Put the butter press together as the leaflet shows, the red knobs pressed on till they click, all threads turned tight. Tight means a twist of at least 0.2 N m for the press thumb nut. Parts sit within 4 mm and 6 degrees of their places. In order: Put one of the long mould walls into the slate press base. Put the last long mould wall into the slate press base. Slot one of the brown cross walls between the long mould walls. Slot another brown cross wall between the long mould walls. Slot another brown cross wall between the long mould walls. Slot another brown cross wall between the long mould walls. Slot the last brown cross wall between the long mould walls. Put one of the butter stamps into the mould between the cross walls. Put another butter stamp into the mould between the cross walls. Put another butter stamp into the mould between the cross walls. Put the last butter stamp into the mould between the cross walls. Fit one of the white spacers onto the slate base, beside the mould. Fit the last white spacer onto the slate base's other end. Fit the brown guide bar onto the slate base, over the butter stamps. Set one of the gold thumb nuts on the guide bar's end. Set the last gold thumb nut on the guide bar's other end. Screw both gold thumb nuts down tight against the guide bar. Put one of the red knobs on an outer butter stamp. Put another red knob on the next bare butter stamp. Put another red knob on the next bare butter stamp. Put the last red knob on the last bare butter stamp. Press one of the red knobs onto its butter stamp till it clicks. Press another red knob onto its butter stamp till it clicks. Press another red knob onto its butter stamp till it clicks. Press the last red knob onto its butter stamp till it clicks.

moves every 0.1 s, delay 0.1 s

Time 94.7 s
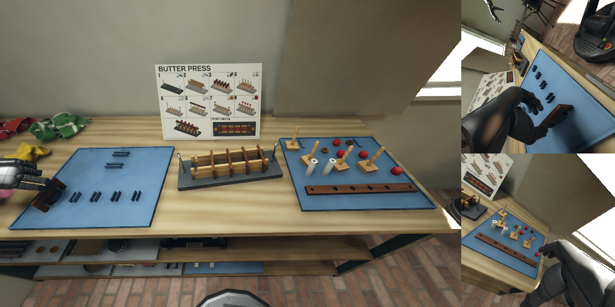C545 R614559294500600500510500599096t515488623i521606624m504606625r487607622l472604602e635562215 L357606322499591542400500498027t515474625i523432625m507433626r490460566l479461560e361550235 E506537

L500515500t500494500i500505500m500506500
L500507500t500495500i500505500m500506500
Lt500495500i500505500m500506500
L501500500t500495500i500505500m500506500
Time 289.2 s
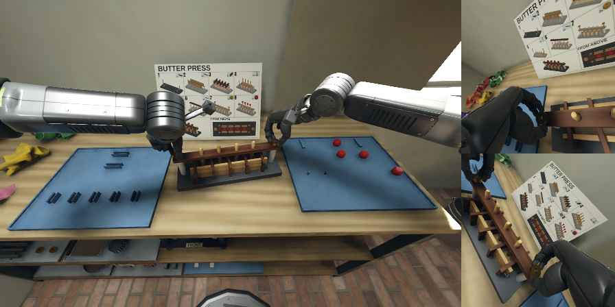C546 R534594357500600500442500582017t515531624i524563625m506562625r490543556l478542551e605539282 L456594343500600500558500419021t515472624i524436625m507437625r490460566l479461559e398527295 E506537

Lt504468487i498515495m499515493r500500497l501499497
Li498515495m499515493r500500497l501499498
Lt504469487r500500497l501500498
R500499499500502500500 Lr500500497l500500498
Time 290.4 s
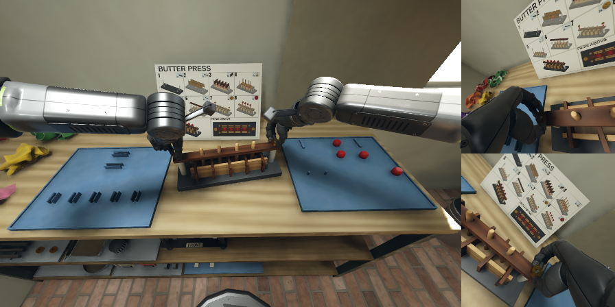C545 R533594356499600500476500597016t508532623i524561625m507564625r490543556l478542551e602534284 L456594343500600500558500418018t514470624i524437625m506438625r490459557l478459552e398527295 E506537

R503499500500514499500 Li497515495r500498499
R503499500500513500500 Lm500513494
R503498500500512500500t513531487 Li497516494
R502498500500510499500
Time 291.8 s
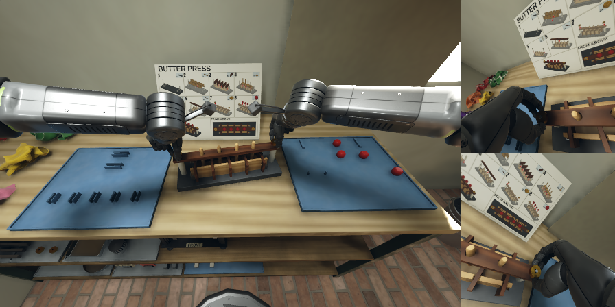C545 R534594357500600500507500600020t508529624i524564625m507564625r490543556l478542551e597532286 L456594343500600500558500419015t512469623i524437625m506440624r490457556l478458551e398527295 E506537

Rt501497500i500504500m500504500
Rt504492500i500507500m500507500r500498504l500498504
Rt505494500l500499503
Rr500498507l501498506
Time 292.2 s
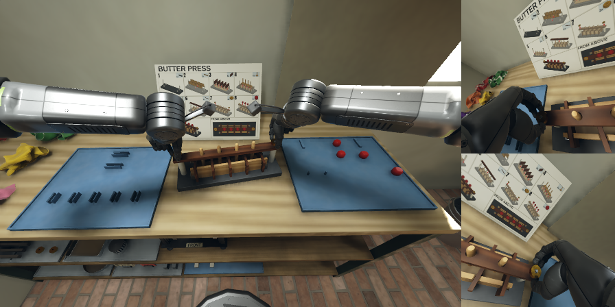C545 R534594357500600500507500600033t512523624i524570625m507570625r490541559l478540553e597532287 L456594343500600500558500419015t512469623i524437625m506440624r490457556l478458551e398527295 E506537

Lt510469486m500510495
R501499499500486500500t501500501i499500500r500500504l500500503e506500496
R501499499500467500500r500500502l500500502
R502498500500457500500r500500502l500500502
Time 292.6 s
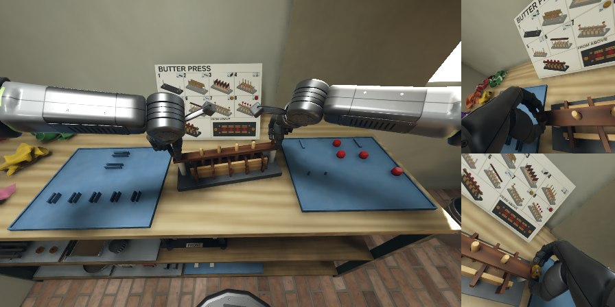C545 R534594357500600500495500600035t514522624i524571625m507572625r490541564l478540557e598532286 L456594343500600500558500418015t513469623i524437625m506440624r490457556l478458551e398527295 E506537

R501499500500457501500r500500502l501499502
R501499500501464501500t501500500
R500499500501479501500
R500499500
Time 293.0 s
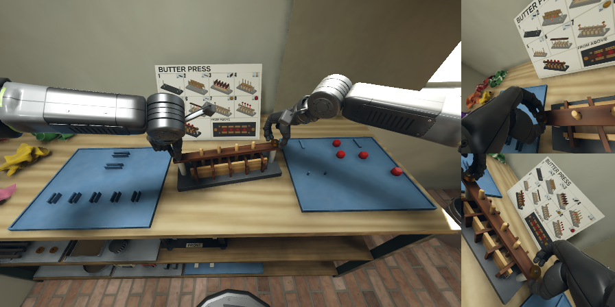C545 R534594357500600500442500582035t515522625i523571625m507572625r490541566l479539559e604539283 L455594343500600500558500418015t513469623i524437625m506440624r490457556l478458551e398527295 E506537

Lt511470487i496519493m500510496
hold
Rt500506500i500496500m500496500
Ri500495500m500495500
Rt500506500i500495500m500495500
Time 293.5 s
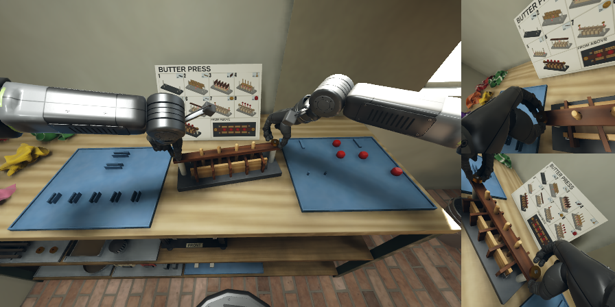C545 R534594357500600500442500581033t515523625i523570625m507571625r490541566l479539559e604540283 L456594343500600500558500418016t513469623i524437625m506440624r490457556l478458551e398527295 E506537

Rt500501500i500495500m500495500
Ri500495500m500495500
Ri500495500m500495500
Ri500495500m500495500
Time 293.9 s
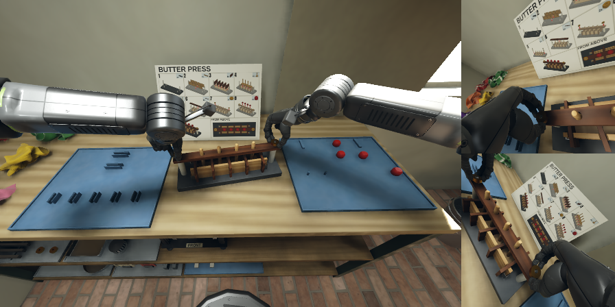C545 R534594357500600500442500581022t515526625i523563626m507563626r490541566l479539559e604540283 L456594343500600500558500418016t513469624i524437625m506440624r490457556l478458551e398527295 E506537

Rt501512497i500496498m499496498
Rt502525492i499491496m499491495r500500497l500500498
Rt504536486i498486494m499486493
Ri497485495m499486493l501500497
Rt503533486i497485494m499485493r500500497l501501497
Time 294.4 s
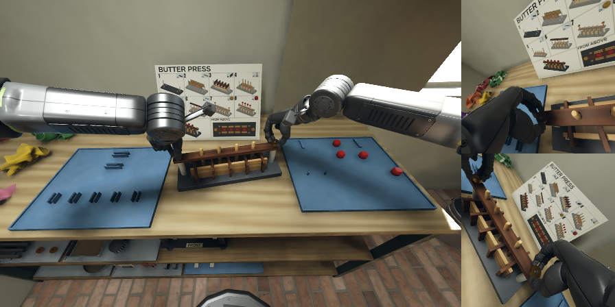C545 R534594357500600500442500581017t516529624i524561625m506562625r490541563l479539558e604540283 L455594343500600500558500418016t513469623i524437625m506440624r490457556l478458551e398527295 E506537

L501498500500502500500
Ri498484494r500500497l500500498 L502498500500509500500
Rr500500497l500500498 L502498500500516500500
L502498500501520499500
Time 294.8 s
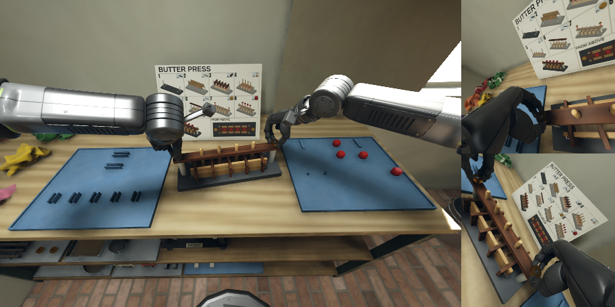C545 R534594357500600500442500581017t516530624i524561625m505562625r490541561l479540555e604540283 L455594343499600500554500416016t514469624i524436625m506440624r490457556l478458551e397527295 E506537

Rr499501497l500501498 L502498500501520499500
L502498500500519499500
L503498500500518500500
Rt502532486r500501499l500501499 L503498500500516500500i498520492m500507497
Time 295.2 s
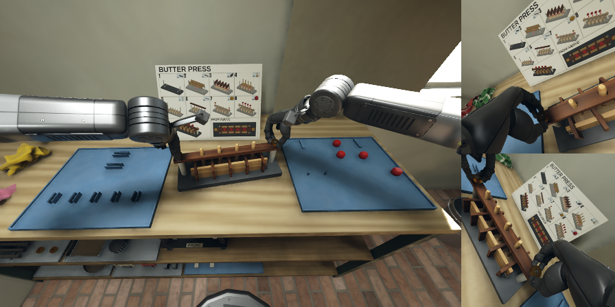C545 R534594357500600500442500581017t516530624i525560625m505562625r490541557l479540552e605540283 L455594343500600500529500404016t519469624i523436625m506441624r490457556l478458551e391530290 E506537

L504498500501515499500t502469486e491503492
L504498499501514499500e493500492
Rr500501499l500501499e498496501 L504498499500514500500e493501493
L505498499500513500500t498469487m500504498
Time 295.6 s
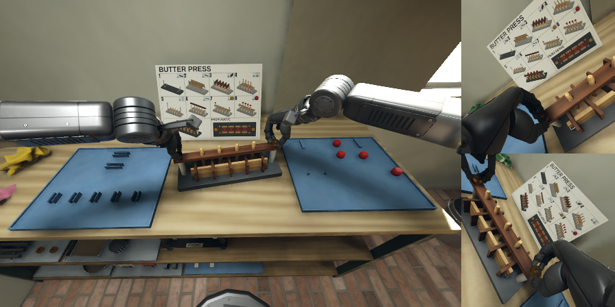C545 R534594357500600500442500581017t515529624i525560625m505562625r490542557l478541552e605540283 L455594343500600500510500400015t522469624i523435625m506443624r490457556l478458551e386531287 E506537

L505498499500511499500
L505498499501509499500t496470487i498522491
L505498499500506499500
L505498499500504500500t494470487m500503498
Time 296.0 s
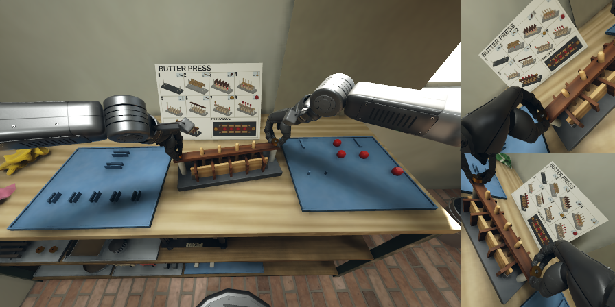C545 R534594357500600500442500581017t515529624i525560625m505562625r490543556l478542551e605538283 L455594343500600500496500400014t523469624i523435625m506444623r490457556l478458551e384532284 E506537

hold
hold
Lt496481494i497513496m500502500
Lt500497499i499502499m500501500
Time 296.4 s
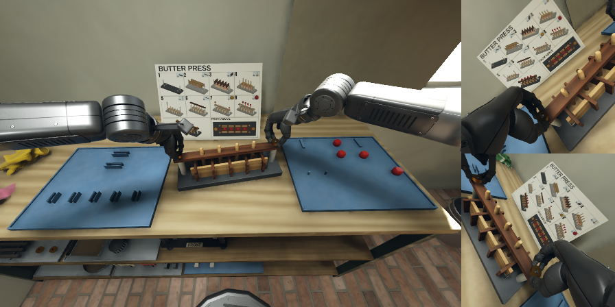C545 R534594357500600500442500581017t515529624i525560625m505562625r490543556l478542551e605538283 L455594343499600500494500400015t521469624i524435625m506443624r490457556l478458551e383532284 E506537

Lt501501500i500499500m500499500
Lt501501500i501498500
Lt501501499i501498500m500498499
Lt501501500i501498500m500498500
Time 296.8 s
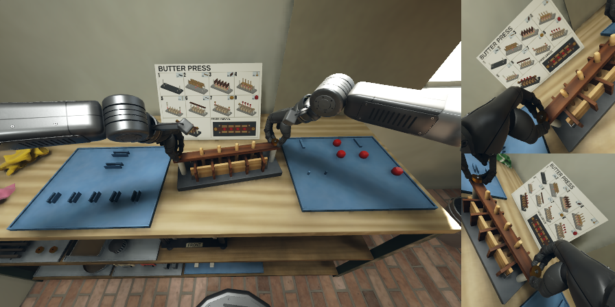C546 R534594357500600500442500581017t515529624i525560625m505562625r490543556l478542551e604538283 L455594343499600500493500400020t522472624i524433625m505441624r490457556l478458551e383532284 E506537

Lt498506500i500494500m500490500r500502502l500501502
Lt495506500i500496500m501488501r500501504
Lt495505500i499498500m501487501r500502507l501502506
Lt496502500m501495501l500501503
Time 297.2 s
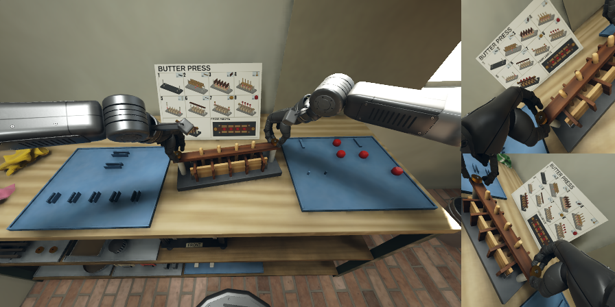C546 R534594357500600500442500581017t515529624i525560625m505562625r490543556l478542551e604538283 L456594343500600500493500400034t518478624i524428625m506428625r490458560l478459554e383532284 E506537

L500499499500493500500m500500501r500500504l501503504
L500499499500475500500t498500500r500500502l501501503
L501499499500459500500m500502500r500500502e529487524
Rt502533486i496484494m501485493 L502499499500452500500
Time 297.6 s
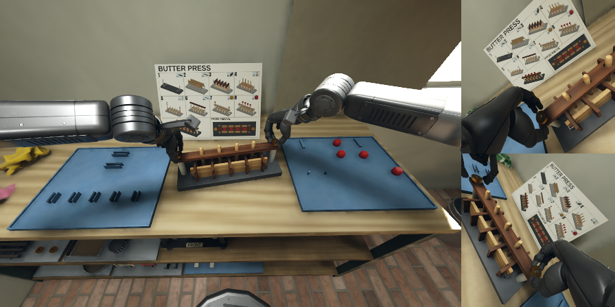C546 R534594357500600500442500581017t515529624i525560625m505562625r490543556l478542551e604538283 L456594343500600500515500401035t516478624i524429625m506428626r490459564l479461558e386531286 E506537

L501498500500458501500r500500501l500500501
L500498500500475501500r500501501l500500501
hold
hold
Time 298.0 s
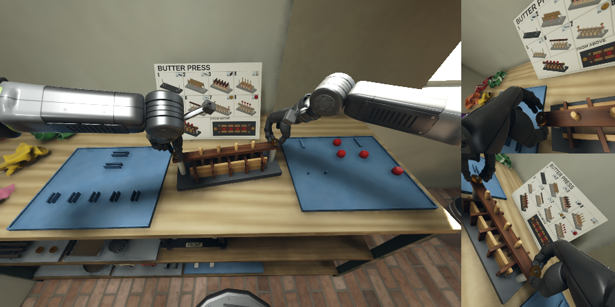C546 R533594357500600500442500581017t516529624i524561625m507562625r490543556l478542551e604538282 L455593343500600500558500419035t515478624i524429625m506429625r490460566l479461559e398527295 E506537

Li500502500m500502500
Lt500496500i500505500m500505500
Lm500505500
Li500505500m500505500
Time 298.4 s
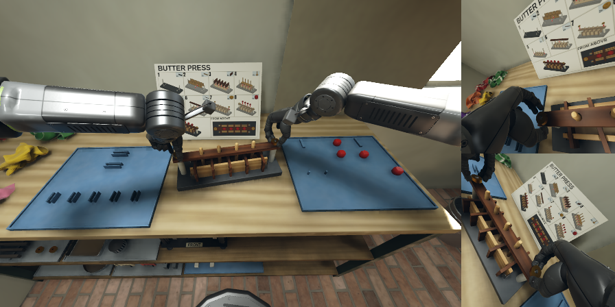C546 R534594357500600500442500581017t516529624i524561625m507562625r490543556l478542551e604538283 L456593343500600500558500418028t515476624i524433625m506433625r490460566l479461559e398527295 E506537

Lt500497500i500505500m500505500
Lt500497500i500505500m500505500
Lt500497500i500505500m500505500
Lt500498500i500502499m500502499
Lt501485496i499508497m500507496r500500498l500500499
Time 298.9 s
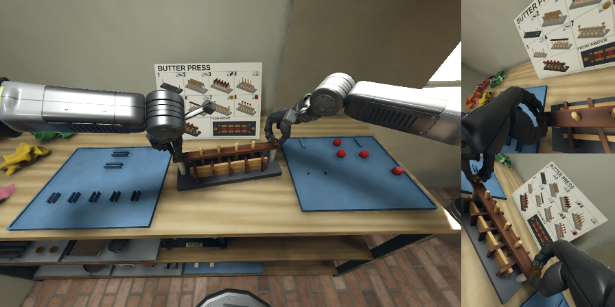C546 R534594357500600500442500581017t516529624i524561625m507562625r490543556l478542551e604538282 L456593343500600500558500418021t515473624i524437626m506438626r490460566l479461559e398527295 E506537

Lt502473491i498513495m499513494r500500497l501500497
Lt503468487i497516494m499515493
Li497516494r500500497l501499497
L500499500t503469487i497518494m500516493r500500497l501500497
R501498500500506500500
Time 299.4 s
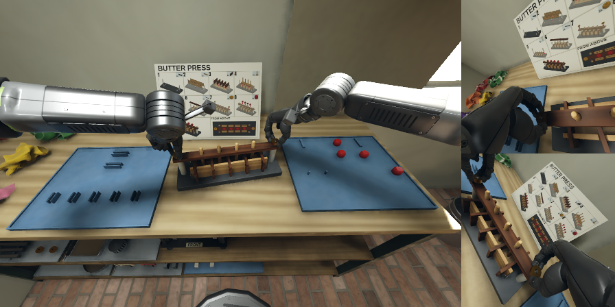C546 R534594357500600500442500581017t516529624i524561625m507562625r490543556l478542551e604538283 L456594343500600500558500418017t516470624i524438625m506439625r490460562l479461556e398527295 E506537

R501498500500514500500 Lt502469487r500500497l500500498
R501498500500519499500
R501498500500520499500 Li496516494r500499497l500499498
R501498501501520500500
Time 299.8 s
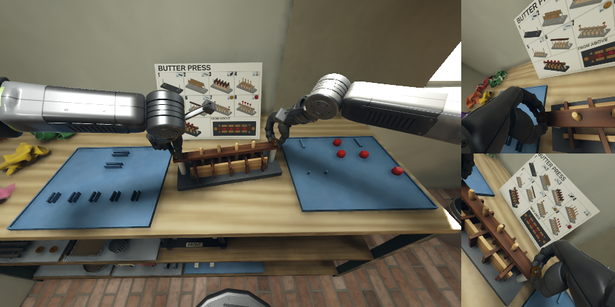C546 R533594357500600500461500592017t511530624i524559625m508563625r490543556l478542551e603535283 L456594343500600500558500419017t517471624i525439625m507439625r490460558l479460553e398527295 E506537

R502498501501519500500
R503498501500517500500t509533486i497486494e492491503 Lm498515493r499499499l500499499
R503498501500516499500
R503498500500515499500t513532487m498482492
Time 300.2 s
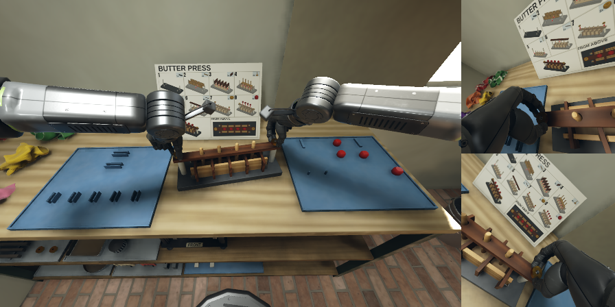C545 R533594357499600500481500598016t508530623i524558625m508564625r490543556l478542551e601533284 L456594343500600500558500419017t516471624i525439625m506440625r490459557l479459552e398528295 E506537

R503498500500514499500 Lr500499499l500499499
R504498500500513500500t515532486
R503498500500512500500
R503498500500510500500
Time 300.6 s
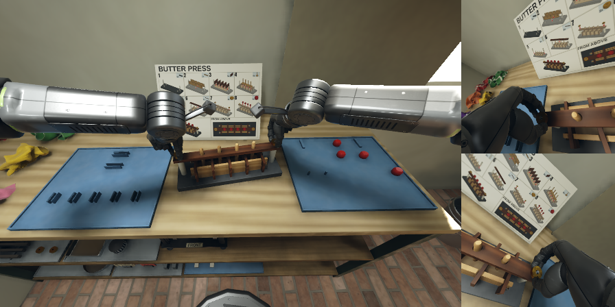C545 R533594357499600500501500600016t509530624i524558624m508564626r490543556l478542551e597531286 L456594343500600500558500419017t516471624i525439625m506440625r490458556l478458551e398527295 E506537

R503498500500507499500t515533486m497481491
R504498500500505499500
hold
hold
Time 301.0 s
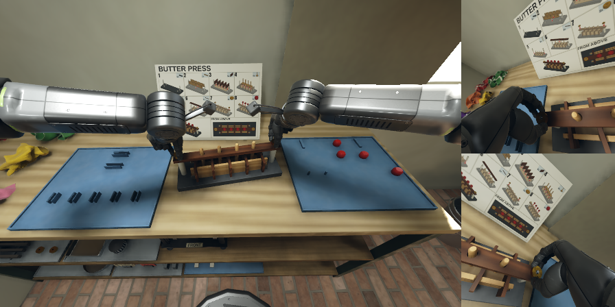C545 R533594357500600500507500600016t511530624i524558624m507564626r490543556l478542551e596531287 L456594343500600500558500419017t516471624i525439625m506440625r490458556l478458551e398527295 E506537

R503499500500501500500t512529489i497488495m498483492 Lt501472490i496514495m500511495r500499500
Rt505513497i498495498m499493497 Lt500488497i498506498m500505498
Rt499500500i500501500m501500500 Lt500501500i501500500m500499500r500501500
Rt500499500i500501500m501502500 Li501499500r500501500
Rt500499500i500502500m501502500 Lt500501500i501498500m500499500
R503499499t501499500i500502500m500502500 Lt500501500i500498500m500498500
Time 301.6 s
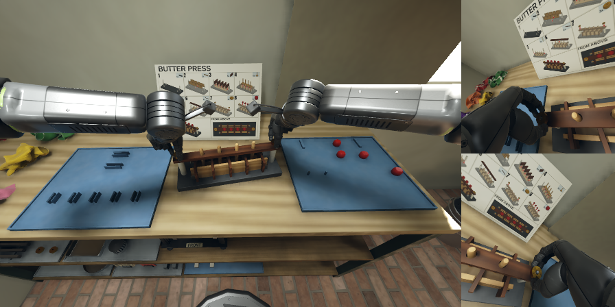C545 R533594357500600500507500600021t511527624i525560625m507565626r490543556l478542551e596531287 L456594343500600500558500419021t516474624i525437626m506439625r490458556l478458551e398527295 E506537

Rt501497499i500504500m500504500 Lt500503500i500495500m500495500l500500501
Rt502493499i500511500m499508500r500497503l500499501 Lt500507500i499491500m500489500r500502503l500501501
Rt503494500i499511500m499505500r500498506l500498503 Lt499506500r500501506l501502505
Rt502497501i499507501r500499505l500499505 Lt499502500m500495500r500501505l501503505
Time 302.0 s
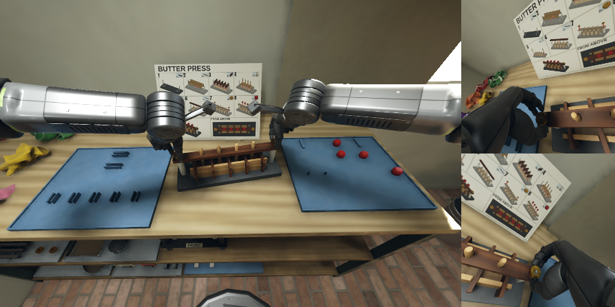C546 R534594357500600500508500600033t513522624i525568625m507571626r490541557l478542551e596531286 L456594343500600500558500418033t516479624i525430626m506431625r490460558l478459552e398527295 E506537

Rr500500503l501499503 Li499499500l501501505
Rt501501500i500499500r500500502l501498504 Lm501500500r500500502l500500504
Rr500500502l501499504 Lt500499500r500500502
Rr500500502 Lr500500502l500500502
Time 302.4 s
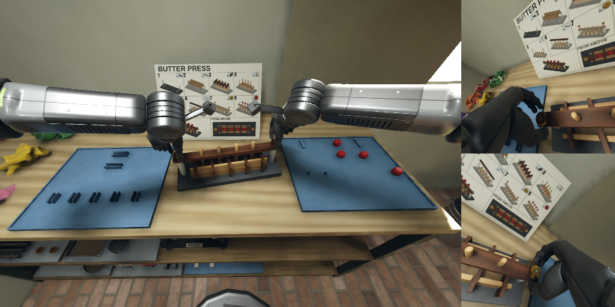C546 R534594357500600500508500600037t514521625i524573626m506572626r490540562l478540556e596531286 L456594343500600500558500418037t515479624i524428626m506428625r490460562l479461557e398527295 E506537

Rr500500502l500500502 Lr500500502
Rr500500502 Lr500500502
Rr500500502 Lr500500502
hold
R500493499 L501493499
R500480499 L501480499e500490496
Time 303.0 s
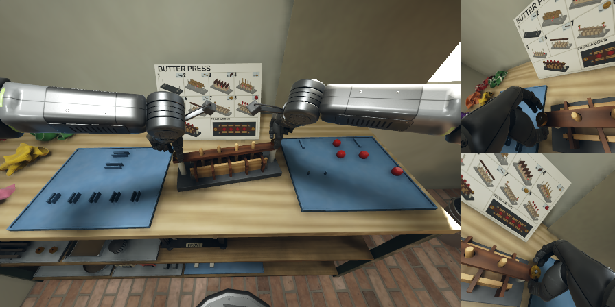C546 R534594357500600500508500600036t515521624i524572625m506572626r490540566l478539559e596531286 L456594343500600500558500418036t515479624i524428626m507428625r490460566l479461559e398527295 E506537

R507469500t500496500i500504500m500504500 L499465498e498483491
R523467501e512487486 L495455497e496482488
R540474503500498500500e523494481 L489453495e490485484
R551484505500494500500e531504477 L480455493e483488479
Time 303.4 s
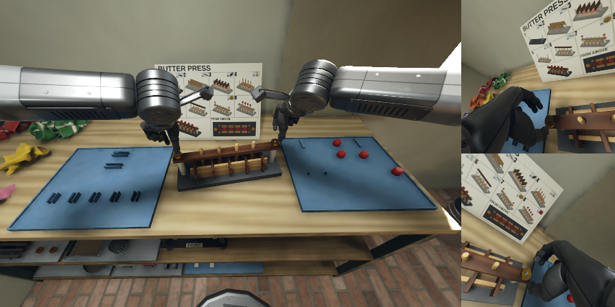C546 R540583357500600500508500600042t515518624i524575625m506576626r490540566l478539559e601526281 L454580342500600500558500418036t515479624i524428626m507428625r490460566l479461559e396520290 E506537

R556494505500489500500e533511476 L472462490500502500500
R557501505500488500500 L466471488500509500500
R557503505500489500500 L461478487500514500500
R557505505500490500500 L455484485500516500500
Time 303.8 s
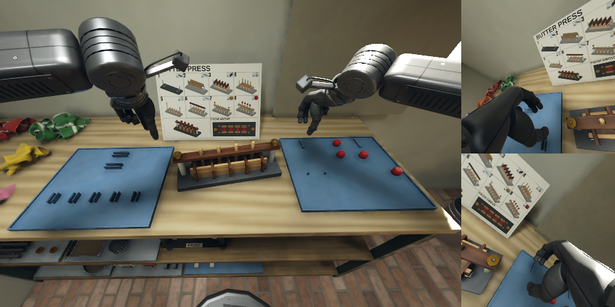C545 R559581360500600500496500600044t515517624i524576625m506576626r490540566l478539559e610530274 L444567340500600500554500416036t515479624i524428626m507428625r490460566l479461559e387520282 E506537

R556505505500490500500 L453488484500515500500
R556508505500489500500e515516486 L452491484500515500500
R555512505500490500500e511515490 L452493484500515500500
R552518504500492500500e508516494 L453494485500516500500
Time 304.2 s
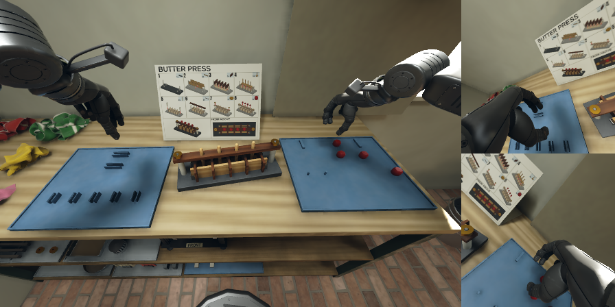C545 R582583362500600500481500598044t515517624i524576625m506576626r490540566l478539559e619537267 L426562334500600500534500406036t515479624i524428626m507428625r490460566l479461559e371531265 E506537

R545526504500494500500e506519495 L457499486500514500500
R531539502e504520498 L463509488500508501500
R517547501e502519500 L473514490500503501500
R506545500501500499500 L486510494
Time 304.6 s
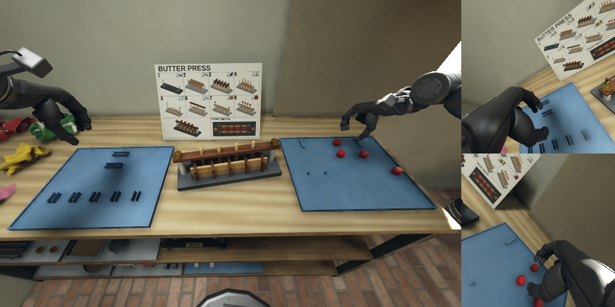C545 R601597364499600499473500596044t515517624i524576625m506576626r490540566l478539559e622546265 L407563328500600500516500401036t515479624i524428626m507428625r490460566l479461559e362547248 E506537

R502536499 L494504497500500500500
R500519499
R500506499
R500500499
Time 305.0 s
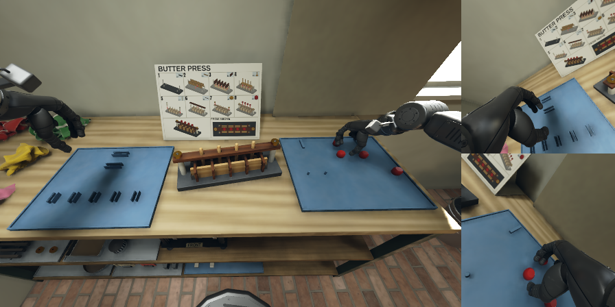C545 R602610364500600500473500596044t515517624i524576625m506576626r490540566l478539559e622550265 L404565327500600500516500401036t515479624i524428626m507428625r490460566l479461559e362549246 E506537

hold
hold
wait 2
R499509500
R499518500500499500500t500503500i500497500m500497500
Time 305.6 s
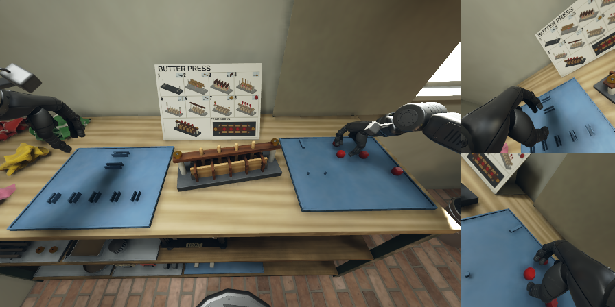C545 R602610364500600500473500596044t515517624i524576625m506576626r490540566l478539559e622551265 L404565327500600500516500401036t515479624i524428626m507428625r490460566l479461559e362549247 E506537

R500521499t500506500i500495500m500494500
R501514500500500500500
R500506499t500504500i500495500m500494500
Rt500503500i500495500m500494500
